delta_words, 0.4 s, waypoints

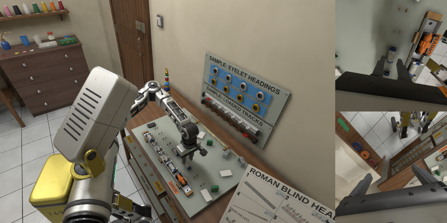R 3 547 68, 0 100 0, -11 0 99, 110. L 89 785 562, 0 100 0, -85 0 -53, 33. Base. Camera 862, -1 64 77, 100 1 0

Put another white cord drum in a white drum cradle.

R right 0 L left 1 down 38 tipaway 0 B500500500
